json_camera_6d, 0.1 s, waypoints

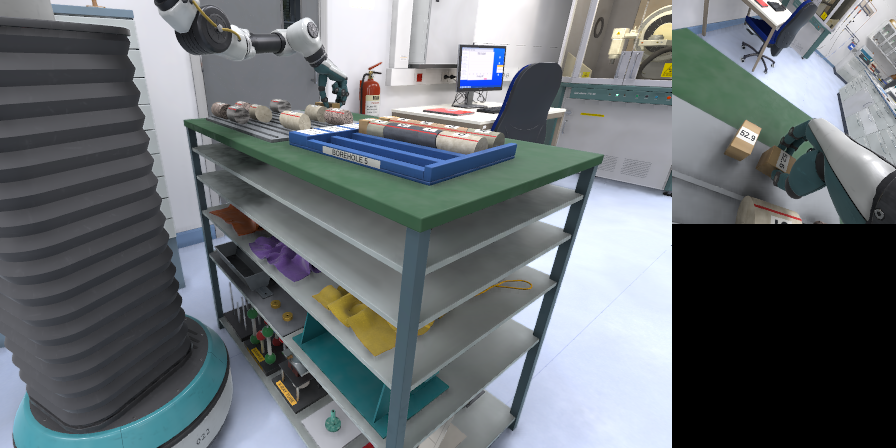R -13 -389 1166, -1 91 41, 85 -21 48, 24, tips 15 29 124, 23 68 125, 6 68 124, -10 40 63, -21 40 56. Base. Camera 1060, 1 -91 -41
{"arm": {"position": [-0.013, -0.389, 1.166], "rotation": [-0.527, -0.351, 0.774, 0.850, -0.209, 0.484], "gripper": 0.024, "thumb": [0.015, 0.029, 0.124], "index": [0.023, 0.068, 0.125], "middle": [0.006, 0.068, 0.124], "ring": [-0.010, 0.040, 0.063], "little": [-0.021, 0.040, 0.056]}, "base": [0.000, 0.000, 0.000]}

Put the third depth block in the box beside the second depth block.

{"arm": {"position": [-0.003, -0.428, 1.138], "rotation": [-0.520, -0.353, 0.778, 0.854, -0.211, 0.475], "gripper": 0.009, "thumb": [0.019, 0.061, 0.110], "index": [0.022, 0.051, 0.120], "middle": [0.006, 0.053, 0.118], "ring": [-0.010, 0.040, 0.059], "little": [-0.021, 0.040, 0.053]}, "base": [0.000, 0.000, 0.000]}
